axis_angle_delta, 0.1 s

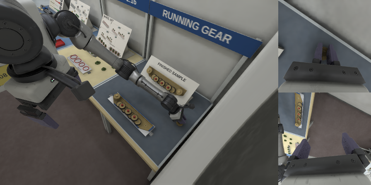R 449 38 536, 2 6 -100, 51 -86 -5, 94. L 613 544 46, 61 28 -74, 41 -91 0, 16. Base. Camera 696 24 799, -44 48 -76, 70 71 5

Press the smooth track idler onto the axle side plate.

left position: -0.1 -0.2 0.3; rotation: -0.07 0.83 0.55 0.1; gripper: 0.0
